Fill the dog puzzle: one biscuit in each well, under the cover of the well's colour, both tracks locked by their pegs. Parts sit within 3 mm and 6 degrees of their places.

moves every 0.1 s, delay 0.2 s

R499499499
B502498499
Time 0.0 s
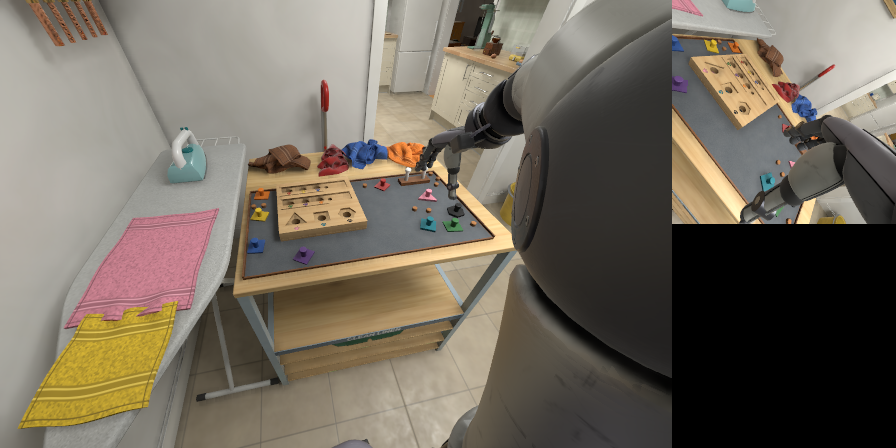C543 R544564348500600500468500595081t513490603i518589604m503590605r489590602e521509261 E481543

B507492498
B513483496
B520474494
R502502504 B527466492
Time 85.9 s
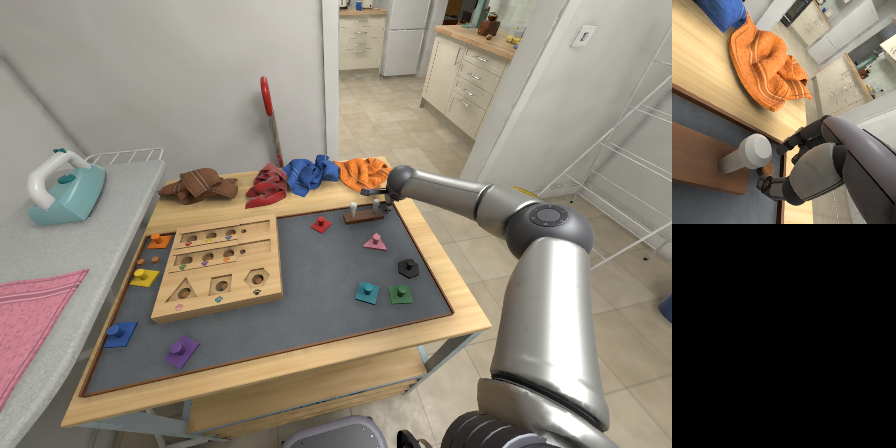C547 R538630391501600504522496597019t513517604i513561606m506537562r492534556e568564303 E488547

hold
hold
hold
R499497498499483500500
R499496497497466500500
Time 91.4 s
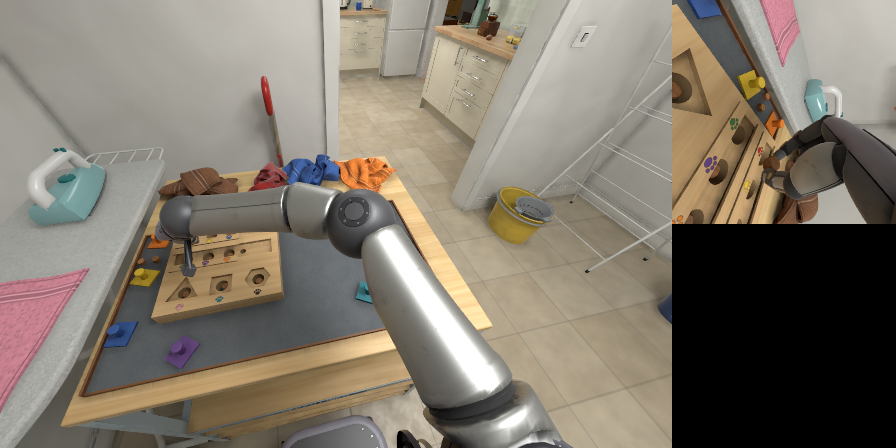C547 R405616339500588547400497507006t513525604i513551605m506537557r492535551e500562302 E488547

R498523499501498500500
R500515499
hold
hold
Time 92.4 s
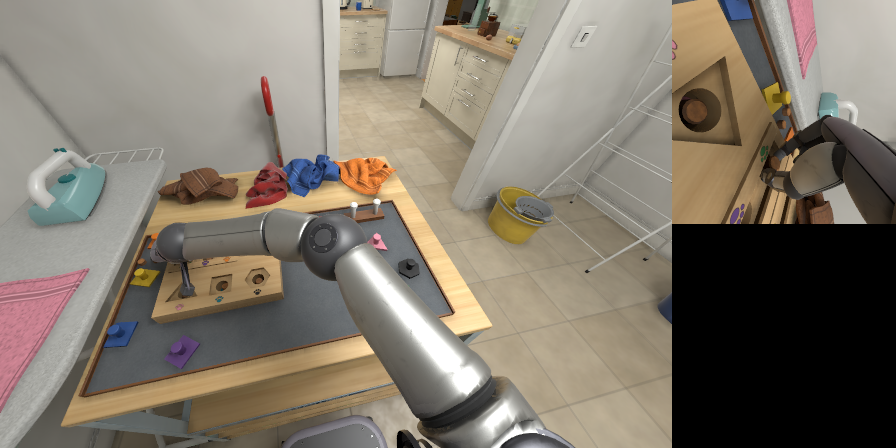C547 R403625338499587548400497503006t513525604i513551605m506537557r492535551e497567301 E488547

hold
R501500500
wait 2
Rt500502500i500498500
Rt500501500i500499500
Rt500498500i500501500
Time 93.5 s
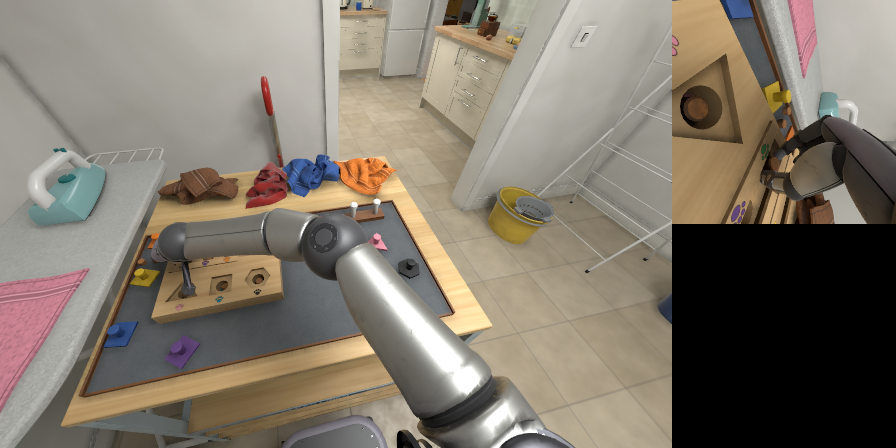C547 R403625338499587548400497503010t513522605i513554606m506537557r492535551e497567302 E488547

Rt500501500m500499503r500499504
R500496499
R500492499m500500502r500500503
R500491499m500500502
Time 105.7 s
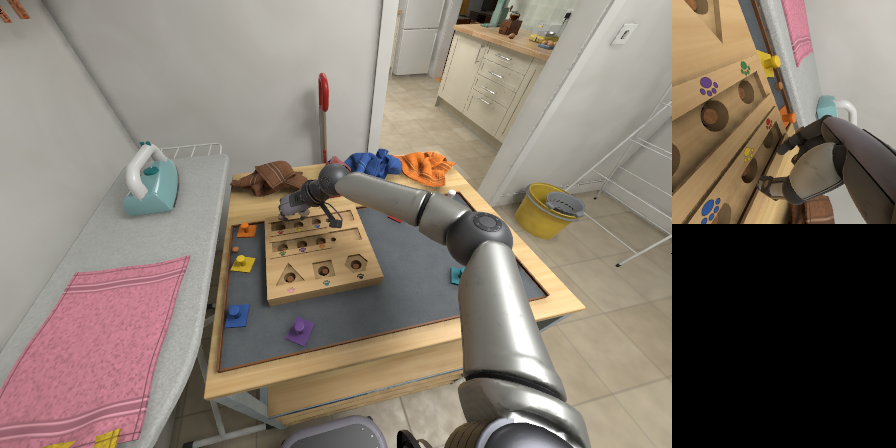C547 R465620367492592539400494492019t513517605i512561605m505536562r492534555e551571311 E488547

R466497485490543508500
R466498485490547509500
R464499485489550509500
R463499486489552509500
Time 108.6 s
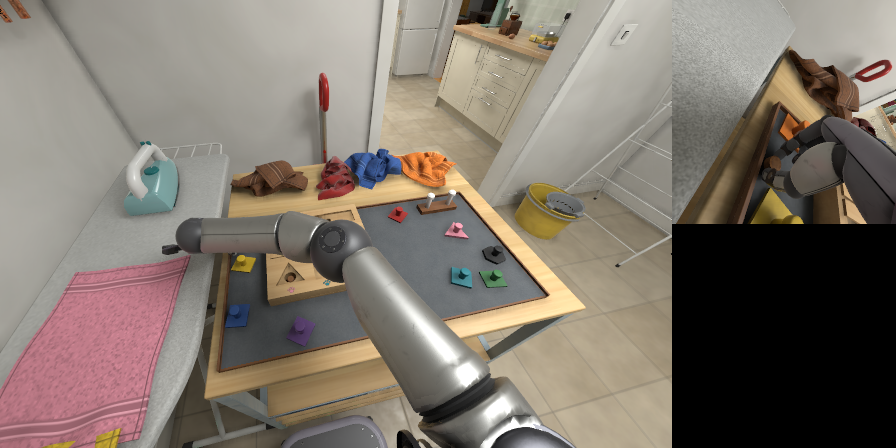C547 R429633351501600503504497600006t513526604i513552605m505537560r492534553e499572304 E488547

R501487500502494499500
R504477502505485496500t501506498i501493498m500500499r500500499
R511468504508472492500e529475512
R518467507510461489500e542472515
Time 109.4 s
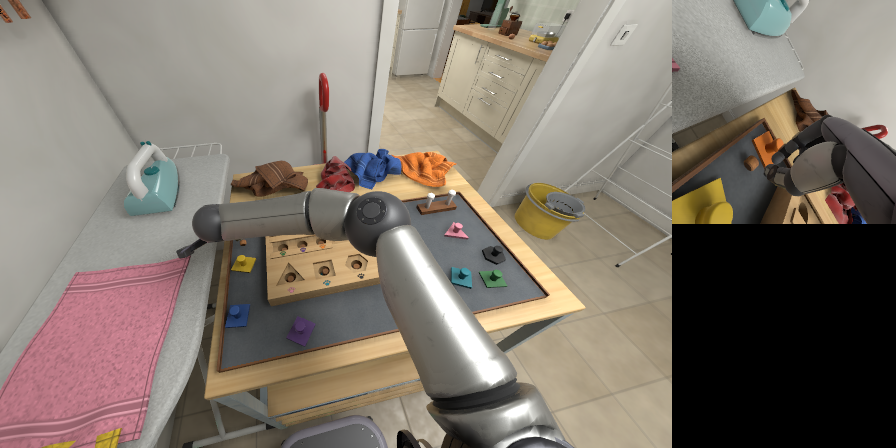C547 R437620355509597521452486586000t514532603i514545604m505537557r492534551e516561309 E488547

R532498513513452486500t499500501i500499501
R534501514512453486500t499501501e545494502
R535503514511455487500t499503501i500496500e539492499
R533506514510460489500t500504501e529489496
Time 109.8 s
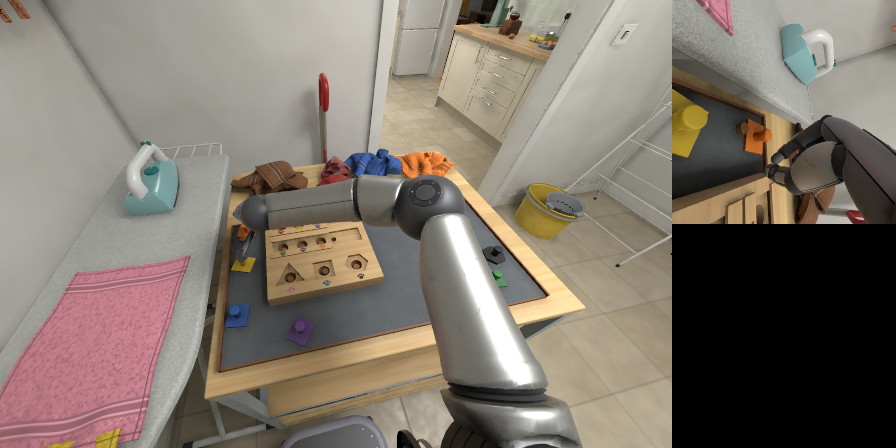C547 R447619360508591540412488546000t513532604i514545605m505537562r492534555e532557311 E488547

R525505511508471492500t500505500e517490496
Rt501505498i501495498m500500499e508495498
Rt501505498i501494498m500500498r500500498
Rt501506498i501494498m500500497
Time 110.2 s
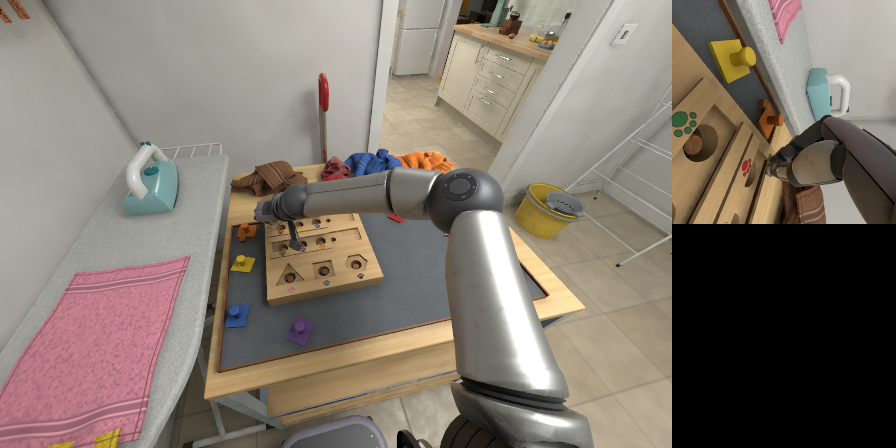C547 R456621365500587550401495509000t512534605i514544606m505537562r492534555e539554310 E488547

R499500499m500500497r500500497
R500499499
Rt500502499i500498499
Rt500492500i499508501m500500502r500500502
R499499499t500484500i499517500m500500503r500500503
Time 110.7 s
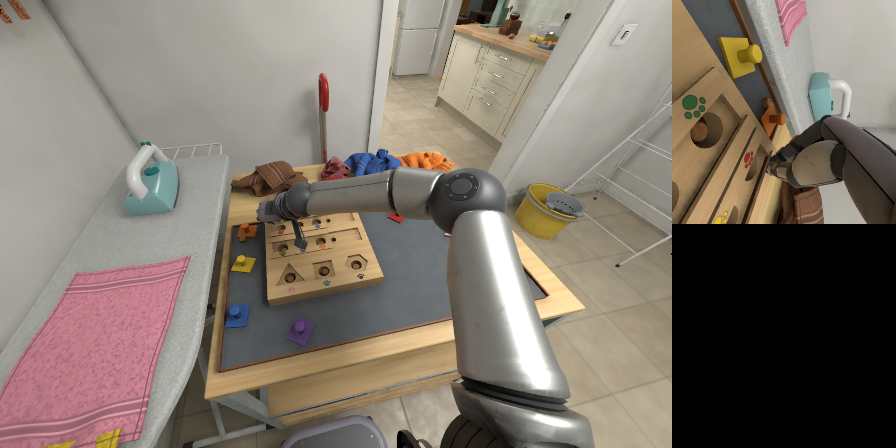C547 R456621365500587550400495508000t512534605i514543605m505537559r492534552e540555310 E488547

Rt500484500i499517500m500500503
Rt500489500
Rm500500501
hold
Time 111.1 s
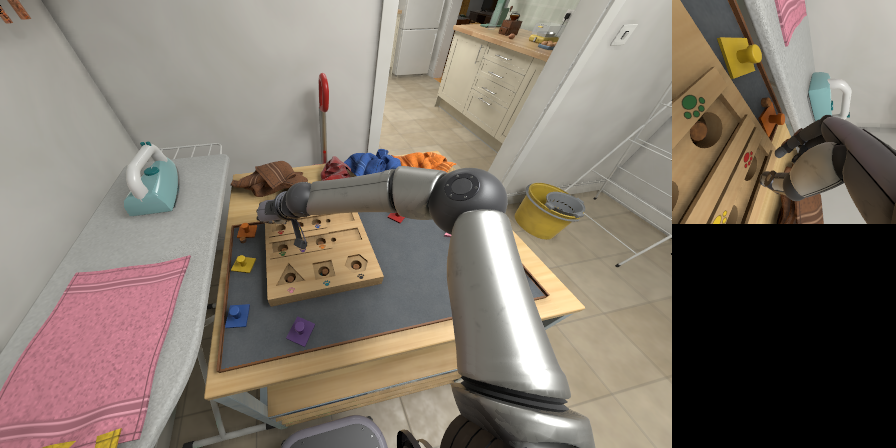C547 R456621365500587550400495508017t512519605i513560606m505537562r492534555e540555310 E488547

hold
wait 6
R500497499
R500494499
R500490499
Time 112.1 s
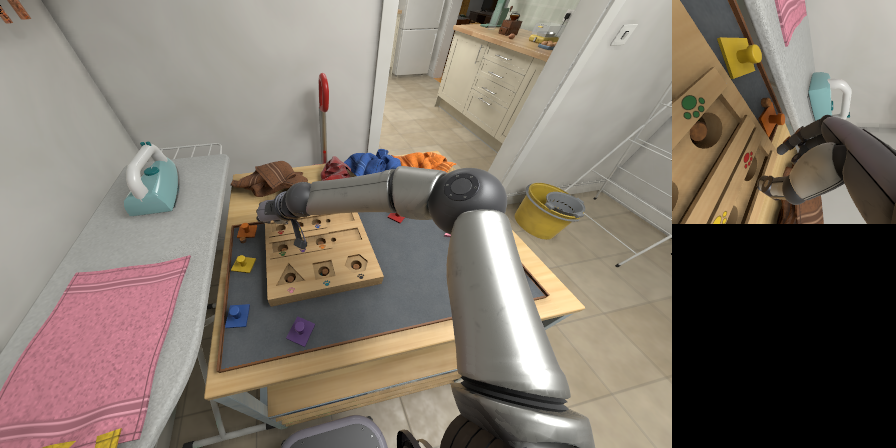C547 R456621365500587550400495508019t512517605i513561606m505537562r492534555e540555310 E488547

R499487499
R499485499
R499486499
R499489499
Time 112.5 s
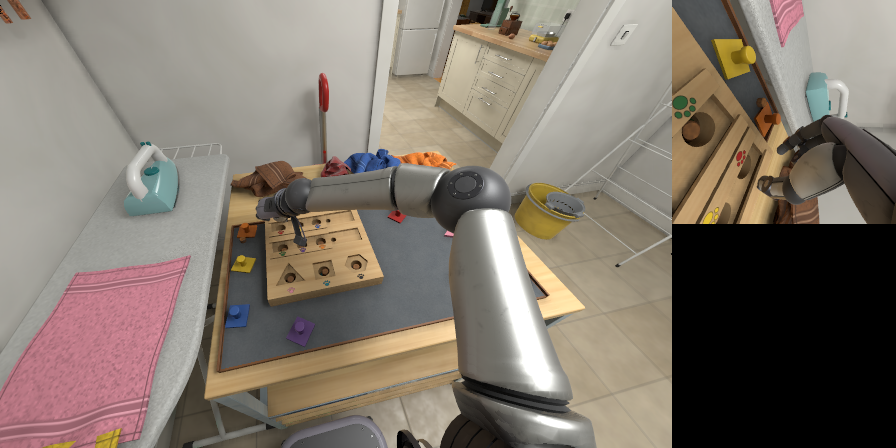C547 R456618365500587550400495508019t512517605i513561606m505537562r492534555e540553309 E488547

hold
hold
R500499499
hold
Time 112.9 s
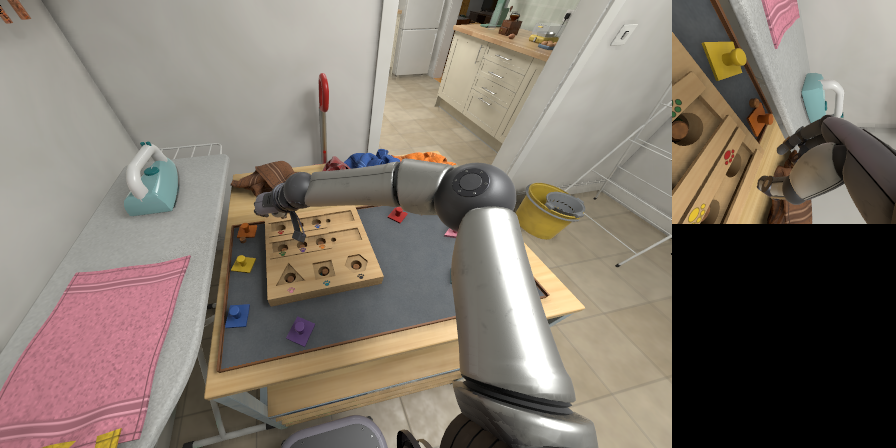C547 R456615365500587550400495508019t512517605i513561606m505537562r492534555e541552309 E488547

hold
R492499497498500500500t500503500i500497500
R483499496494500500500t500506499i500495499m500500499
R467499495487501500500t500504500i500496500m500499500
R454500494479502500500t500503499i500497499m500499500
R445507492472502501500t500503499i500497499m500500498r500500498
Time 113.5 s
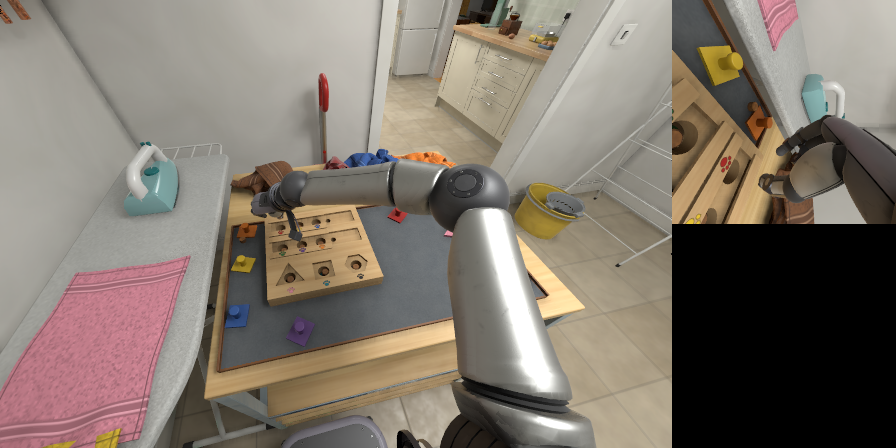C547 R450615364501590543401496510013t512522604i513557605m505536562r492534555e537554310 E488547

R445515491468502501500t500501500i500499500m500501500r500499500
R457525492471501501500t500503500i500497500m500501499r500500499
R472531494477501501500i500498500m500500498r500500499
R487529497486501501500t500499500i500501500m500500501r500500501
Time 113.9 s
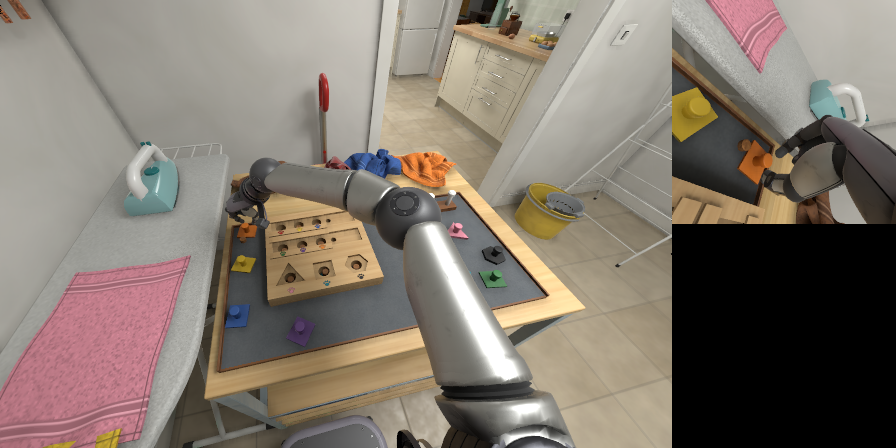C547 R435619361501599513401499512010t513523604i513556605m505537561r492534554e517567310 E488547

R496523499493501501500
R500513500497501501500
R500506500m500500501
R500501500
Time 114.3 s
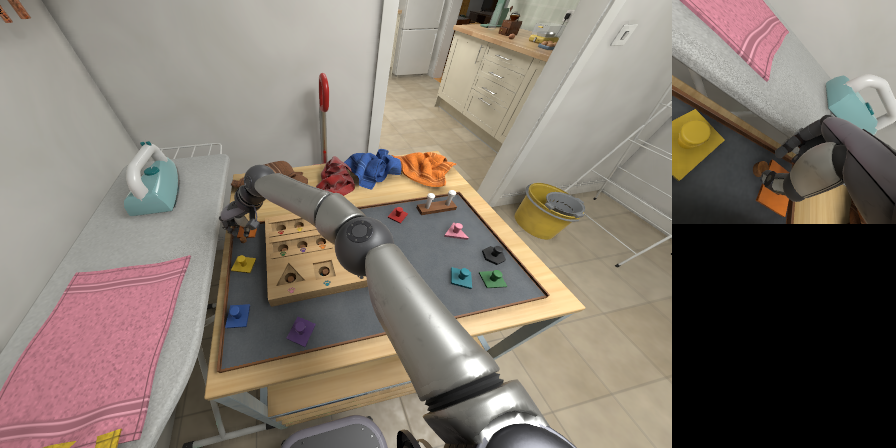C547 R432628360500600500401500513011t512523604i513556605m505537562r492534555e508576308 E488547

hold
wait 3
R500498500
hold
hold
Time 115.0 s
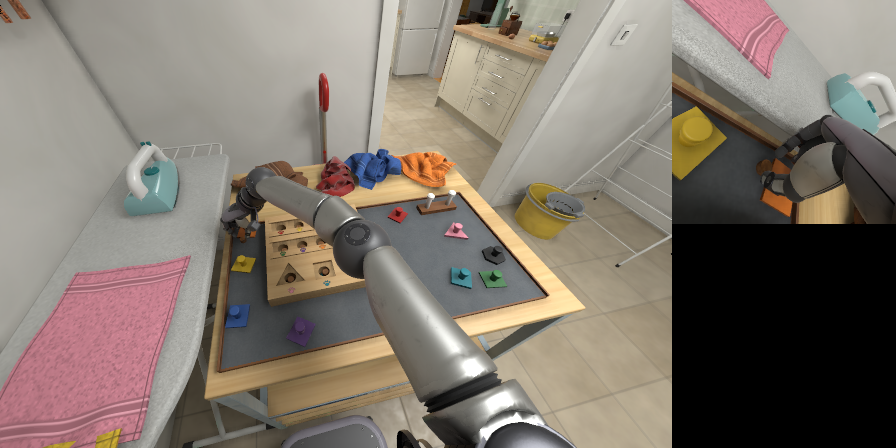C547 R432629360500600500401500513011t512523604i513556605m505537562r492534555e507577308 E488547

R500499499
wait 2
R500495499500515499500t500495500i499505500
R500492499500530499500e522476507
R500489499500544500500
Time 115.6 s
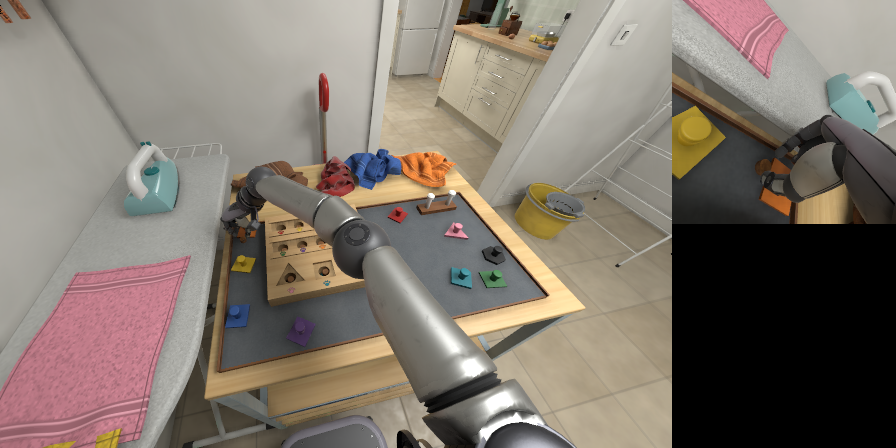C547 R432628360500600500401500514012t512522604i513557605m505537562r492534555e508576308 E488547

R500490498500548501500i500501500
R500493499500542501500
R500497500500533501500
R500500500500520501500
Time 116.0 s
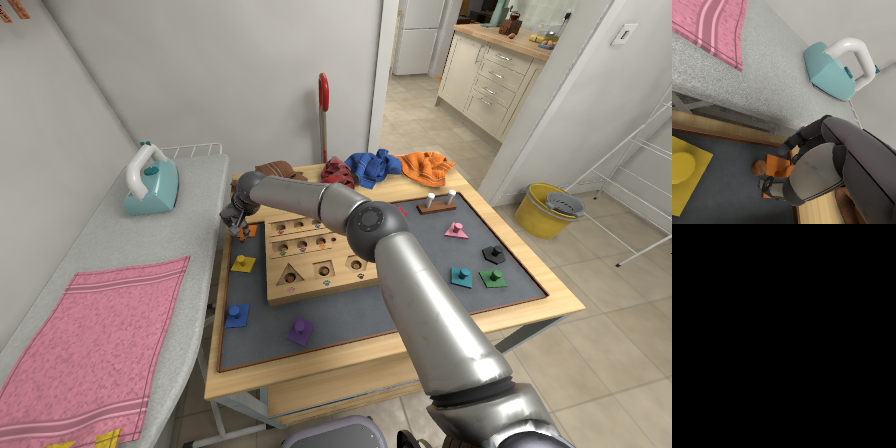C547 R431625360501600500421500561018t512518604i512561605m505537562r492534555e511563308 E488547

hold
hold
R500499499
hold
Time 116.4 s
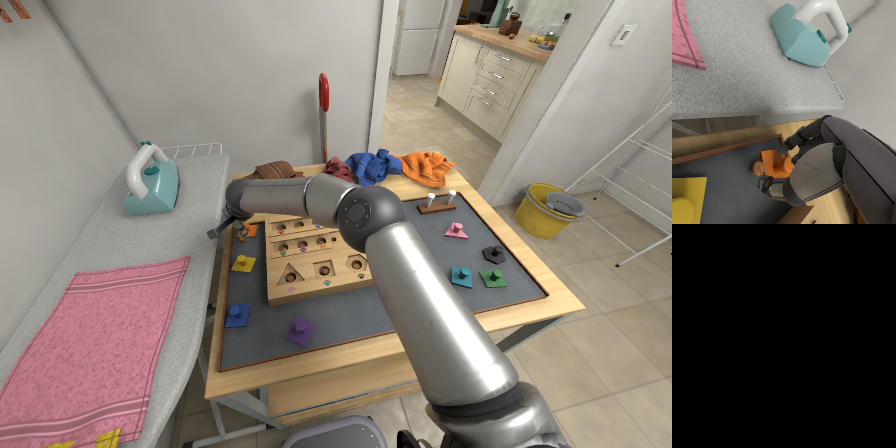C547 R432625361500600500433500574019t512518604i513561605m505537562r492534555e509559306 E488547

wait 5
R499506498502500501500t500504500i500496500
R499513498503500502500
R499516497i500496500
R500514498t500503500i500496500
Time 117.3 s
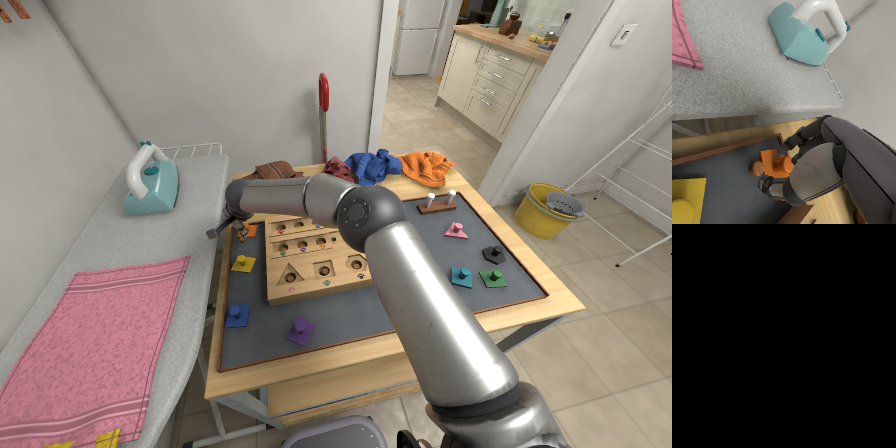C547 R432626360499600501433499574016t512519604i513559605m505537562r492534555e509559306 E488547

R500509499t500503500i500496500
Ri500496500
R500501500t500503500i500496500
Rt500503500i500496500
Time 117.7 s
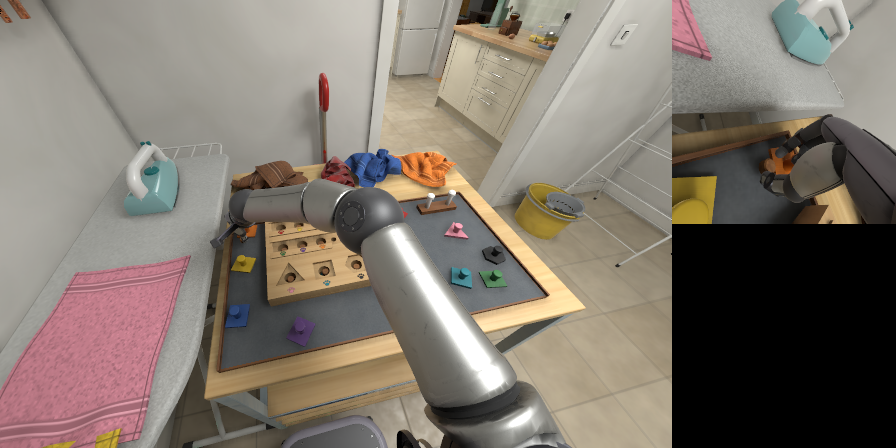C547 R432631360498600502433497574009t513523604i513554605m505537562r492534555e508560306 E488547

Rt500503500i500496500
Rt500503500i501496500
Rt500503500i500498500
Rt500502500i500497499
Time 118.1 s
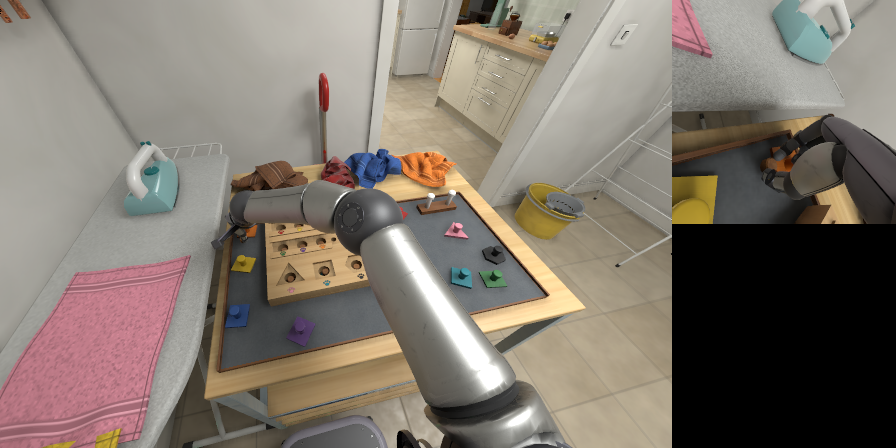C547 R432631360498600502433497574005t513526604i513551606m505537562r492534555e508560306 E488547

R500499497t500503499i500496498m500500498r500500498
R500499494t500504499i501494499m500500497
R500499491i501496499r500500497
R500500489m500500497
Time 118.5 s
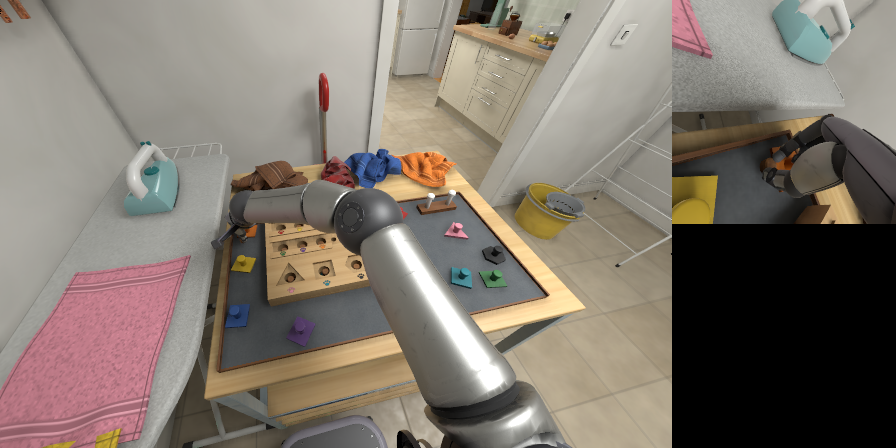C547 R432631360498600502433497574002t513528604i513548605m505537561r492534554e508559306 E488547

R500500489i500498499r500501498
R500500489e501493499
R500500491e501496500
hold
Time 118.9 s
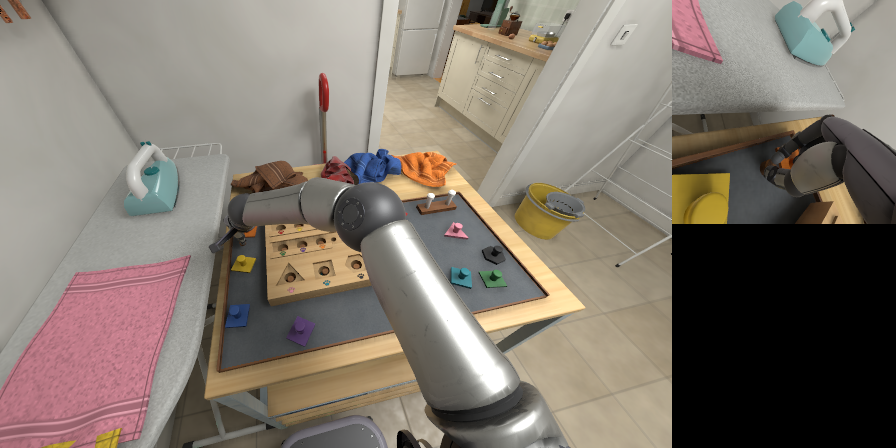C547 R432631357498600503433497574000t512529604i514546604m505537558r492534551e508556305 E488547

hold
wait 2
Rt501500500i500501500
R499500499t500495500i499506501m500500502r500499502
Rt500490501i499513502m500499503r500499504
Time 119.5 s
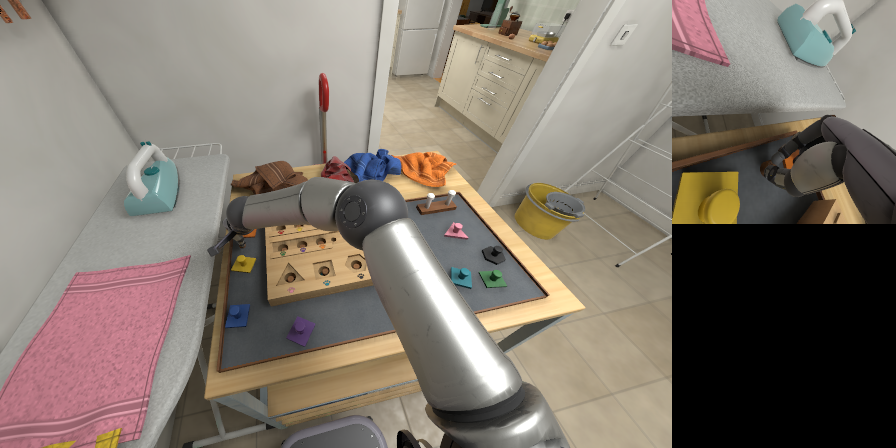C547 R432631355498600502433497574000t512529604i514546604m505537558r492535551e508556305 E488547

Rt500489501i499514501m500499503
Ri499510500m500500502
Rm500500502
Ri500502500m500501501
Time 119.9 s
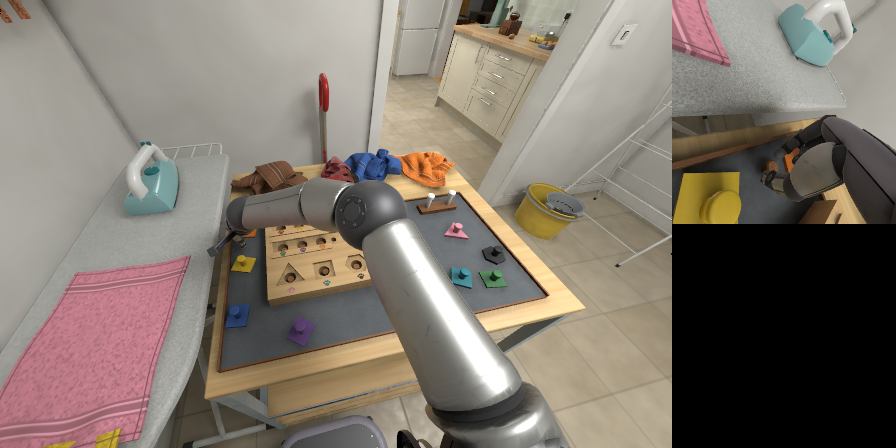C547 R431631355498600502433497574014t512520605i513558605m505536561r492534555e508556305 E488547

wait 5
R500498499
R500495499
R500492499
R500491499
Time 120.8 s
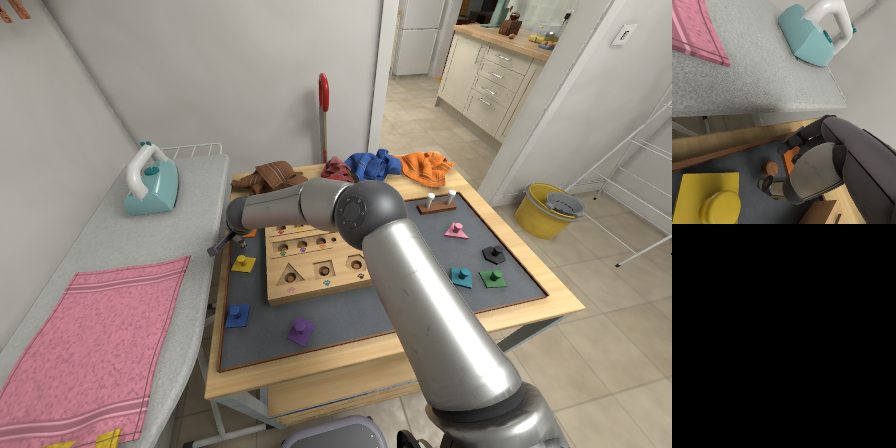C547 R431631355498600502433497574019t512518605i513561605m506537562r492534555e508556305 E488547

R500493499
hold
R500498499
hold
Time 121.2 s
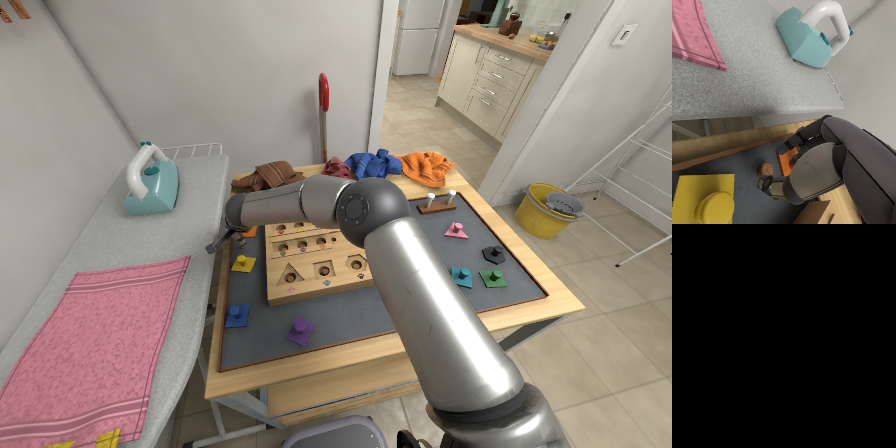C547 R431628355498600502433497574019t512518605i513561605m506537562r492534555e509554305 E488547

hold
R501504500t500506500i500495500
R502510500
R503513501t500506500i500495500
R502511500t500505500i500495500
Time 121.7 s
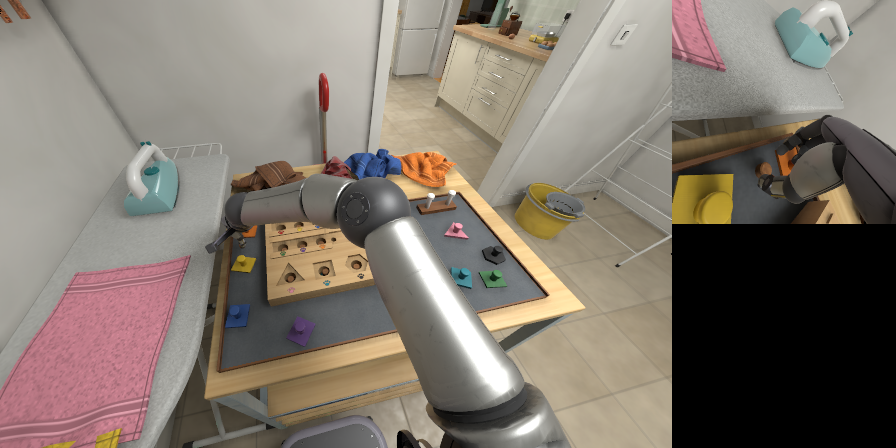C547 R432630356498600502433497574012t513522605i513557605m506537562r492534555e509555305 E488547

R501507500t500504500i500495500
Rt500505500i500495500
Rt500505500
Rt500504499i500496499
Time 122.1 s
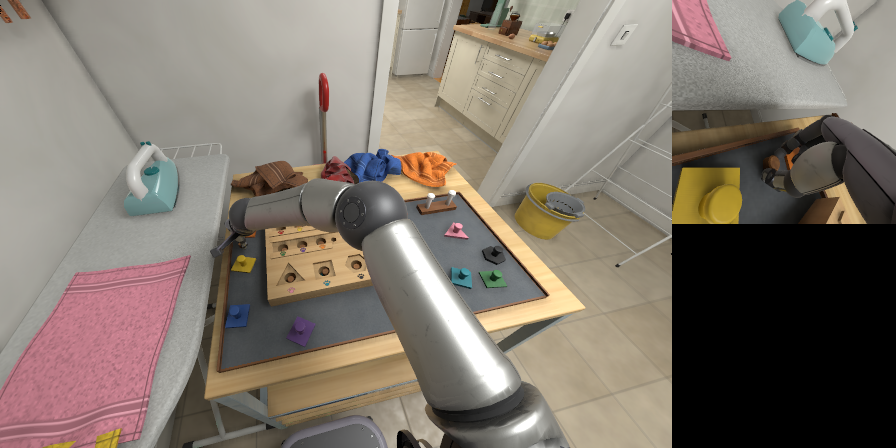C547 R432632356498600502433497574006t513526605i513553606m506537562r492534555e508556305 E488547

Ri501495498m500500498r500500498
Rm500500497
Rr500500497
Rt501504498m500500497
R500495499501499500500
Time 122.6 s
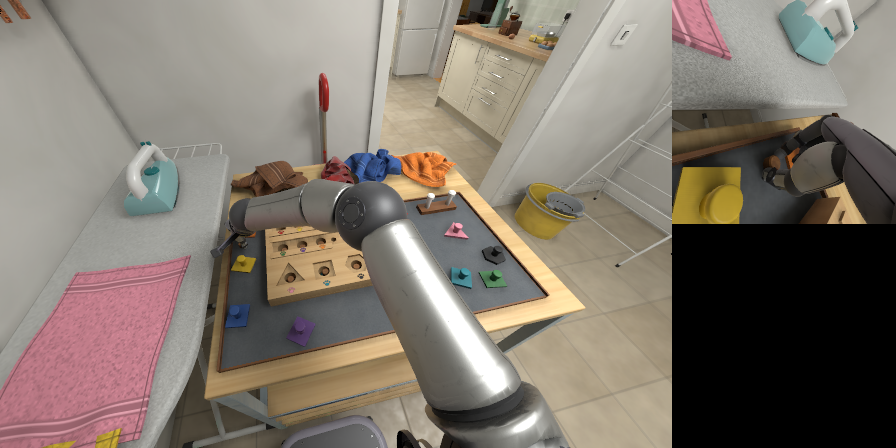C547 R432633356498600502433497574006t512526605i513552605m506537559r492534553e508556305 E488547

R500486499503496499500i500497500r500501499
R506474501507489497500
R516463504513478494500
R529464508519468491500
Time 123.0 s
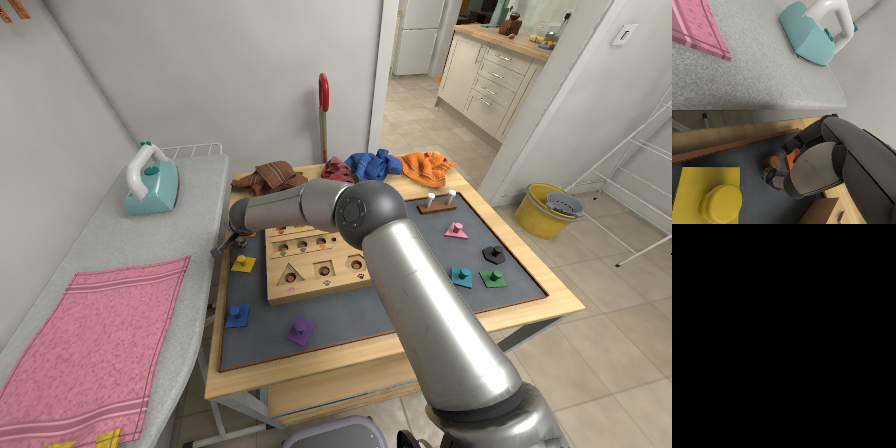C547 R432630356498600504431496572006t513527604i513553606m506537558r492534552e509554305 E488547

R541473512523461490500e553487509
R548486515524460489500i501495498e560500512
R552496517524461489500e563512512
R546505515520467491500
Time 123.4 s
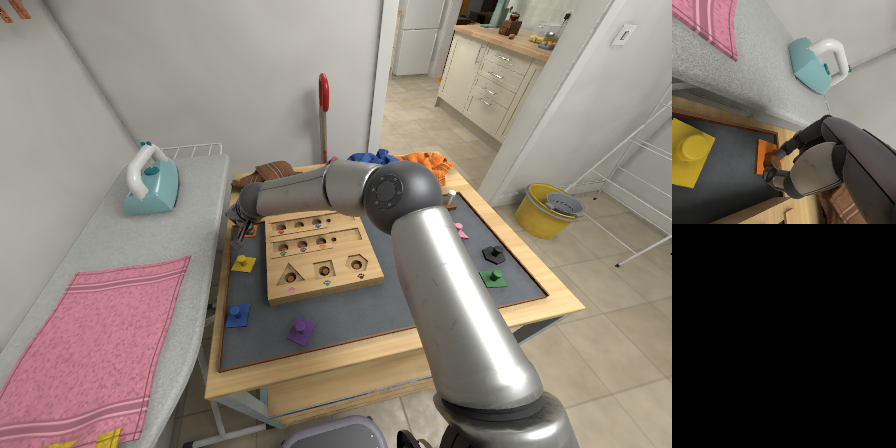C547 R442620360503597525410492542005t513527604i513553606m506537557r492535551e524549307 E488547

R535511511515476493500
R521514506509485496500
R510515502
R503512500
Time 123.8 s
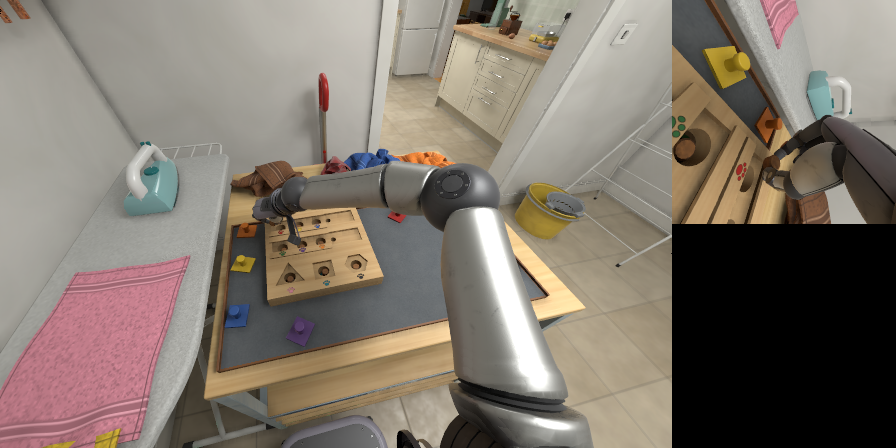C547 R456621365499589546400495507006t513526604i513552605m506537557r492535551e539555310 E488547

hold
hold
hold
hold
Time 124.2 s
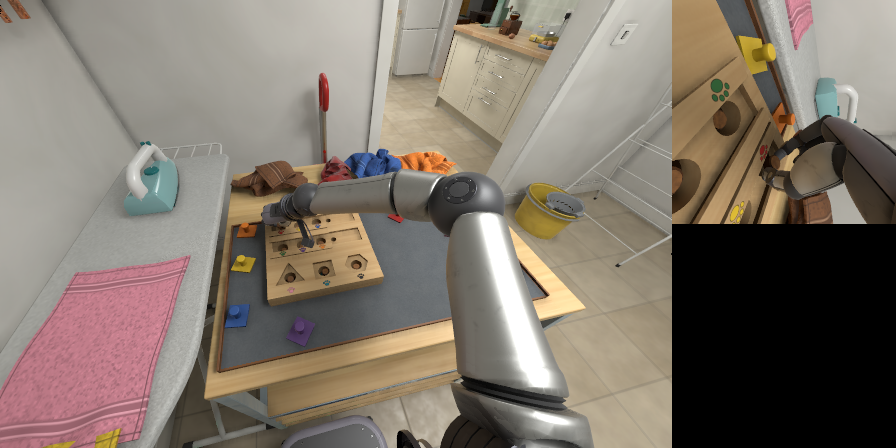C547 R458625366498588548400496502006t513526604i513552605m506537557r492535551e540557310 E488547

Rt500502500i500498500
Rt501500500i500499500
Rt500499500i500501500
Rt500498500i500502500
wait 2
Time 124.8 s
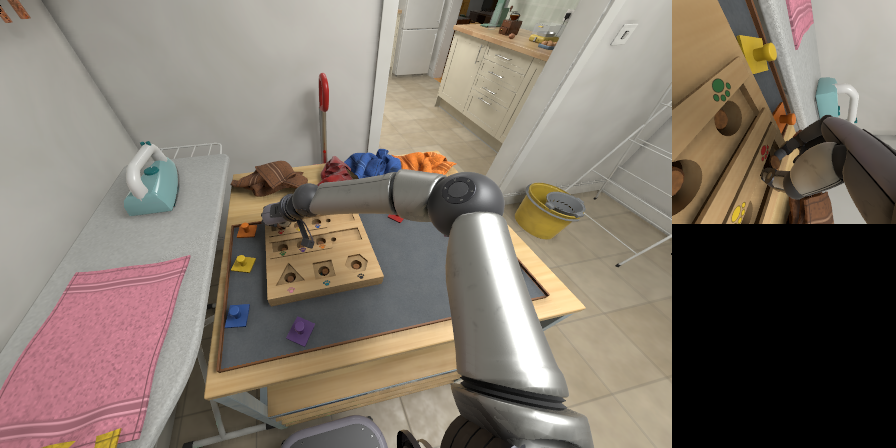C547 R458625366498588548400496502007t513525604i513553605m506537557r492535551e540557310 E488547

R500497499i500501500m500500502r500500502
R500493499t500499500i500501500r500499503
R500491499r500499503
Rm500500502
